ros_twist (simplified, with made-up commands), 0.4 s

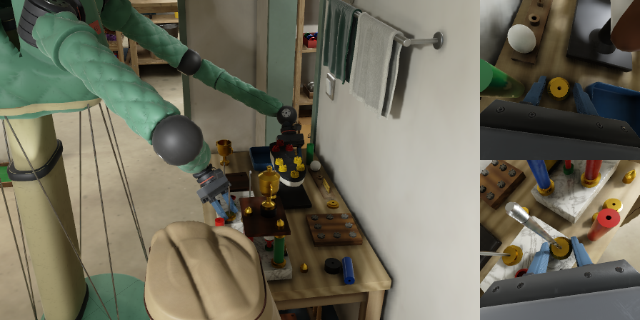R 570 -254 64, 51 -40 -76, -63 -77 -2, 43. L 845 173 18, 6 -64 -76, -99 -10 0, 53. Base. Camera 548 -1619 980, 4 88 -46, 100 -4 0

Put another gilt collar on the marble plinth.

right_twist: {linear: {x: 0.000, y: 0.001, z: -0.015}, angular: {x: 0.00, y: 0.00, z: 0.00}}
right_gripper: {position: 0.033}
left_twist: {linear: {x: 0.000, y: 0.000, z: -0.001}, angular: {x: 0.00, y: 0.00, z: 0.00}}
left_gripper: {position: 0.053}
cmd_vel: {linear: {x: 0.000, y: 0.000}, angular: {z: 0.000}}
